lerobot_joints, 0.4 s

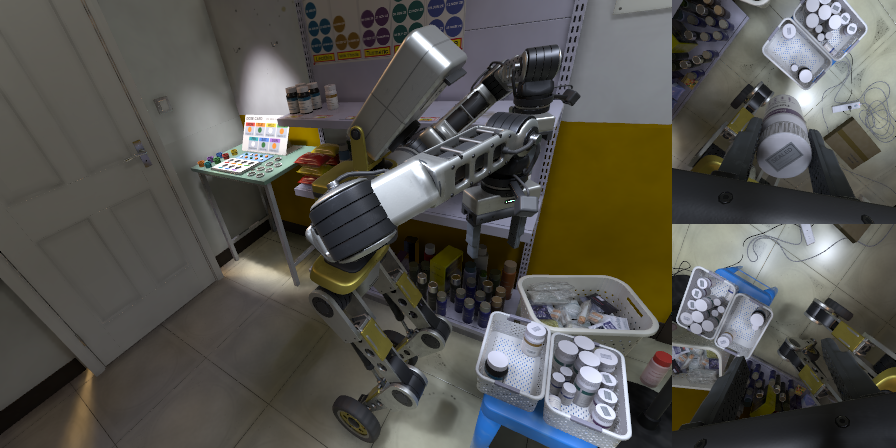R joints 136 36 -104 110 129 -92 114, 344 -118 1058, 0 0 -100, -69 -72 0, 70. L joints 134 38 -95 104 -50 103 100, 340 135 1111, 0 0 -100, 51 -86 0, 43. Torso joints 317. Base. Camera 424 -638 1448, -55 64 -53, 81 57 -15
{"right_j1.pos": 135.5, "right_j2.pos": 36.1, "right_j3.pos": -104.0, "right_j4.pos": 110.0, "right_j5.pos": 128.6, "right_j6.pos": -91.6, "right_j7.pos": 113.8, "right_grip.pos": 64, "left_j1.pos": 134.5, "left_j2.pos": 37.9, "left_j3.pos": -94.7, "left_j4.pos": 104.1, "left_j5.pos": -50.1, "left_j6.pos": 103.2, "left_j7.pos": 99.9, "left_grip.pos": 39, "t1.pos": 316.8, "forward.pos": 0.0, "left.pos": 0.0, "turn_left.pos": 0.0}

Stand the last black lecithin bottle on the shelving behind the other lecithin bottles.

{"right_j1.pos": 125.1, "right_j2.pos": 29.6, "right_j3.pos": -111.1, "right_j4.pos": 116.3, "right_j5.pos": 116.9, "right_j6.pos": -75.4, "right_j7.pos": 119.8, "right_grip.pos": 64, "left_j1.pos": 134.5, "left_j2.pos": 37.8, "left_j3.pos": -94.6, "left_j4.pos": 103.9, "left_j5.pos": -50.1, "left_j6.pos": 103.2, "left_j7.pos": 99.9, "left_grip.pos": 30, "t1.pos": 316.5, "forward.pos": 0.0, "left.pos": 0.0, "turn_left.pos": 0.0}
